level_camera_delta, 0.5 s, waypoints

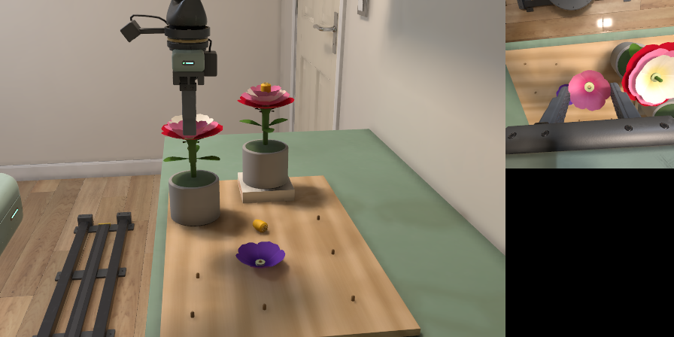R -104 253 841, -3 100 0, -12 0 99, 57. Base. Camera 1275, 0 37 93, 100 0 0

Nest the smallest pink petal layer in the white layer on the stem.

R493483599501494502499 B500500500
